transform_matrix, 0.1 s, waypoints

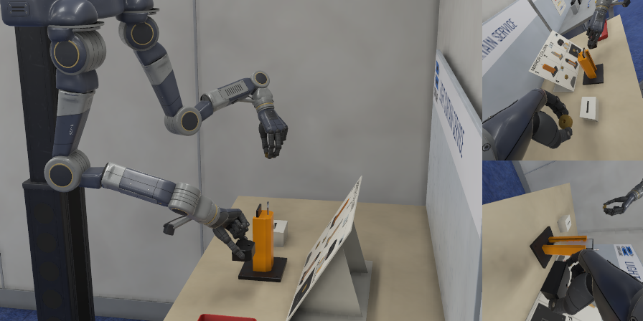R 443 -80 132, 64 -1 -77, 1 100 0, 43, tips 15 8 125, 15 87 126, 6 44 64, -10 41 57, -21 41 52. L 440 384 262, -1 0 -100, -61 79 1, 22, tips 15 -27 124, 23 -64 125, 7 -64 125, -10 -43 56, -22 -42 51. Base. Camera 773 -1722 871, -19 94 -29, 98 19 -1
right matrix: -0.765 0.012 0.644 0.443 0.007 1.000 -0.011 -0.080 -0.644 -0.004 -0.765 0.132; gripper: 0.043; thumb: 0.015 0.008 0.125; index: 0.015 0.087 0.126; middle: 0.006 0.044 0.064; ring: -0.010 0.041 0.057; little: -0.021 0.041 0.052
left matrix: -0.795 -0.607 -0.006 0.440 -0.607 0.795 0.004 0.384 0.002 0.006 -1.000 0.262; gripper: 0.022; thumb: 0.015 -0.027 0.124; index: 0.023 -0.064 0.125; middle: 0.007 -0.064 0.125; ring: -0.010 -0.043 0.056; little: -0.022 -0.042 0.051
base: 0.000 0.000 0.000

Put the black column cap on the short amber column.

right matrix: -0.766 0.013 0.643 0.448 0.008 1.000 -0.010 -0.055 -0.643 -0.002 -0.766 0.200; gripper: 0.028; thumb: 0.016 0.029 0.123; index: 0.016 0.066 0.124; middle: 0.006 0.045 0.063; ring: -0.010 0.042 0.056
left matrix: -0.576 -0.818 0.000 0.452 -0.818 0.576 0.001 0.352 -0.001 0.001 -1.000 0.266; gripper: 0.006; thumb: 0.016 -0.049 0.117; index: 0.021 -0.052 0.121; middle: 0.007 -0.054 0.121; ring: -0.010 -0.042 0.056; little: -0.021 -0.041 0.051
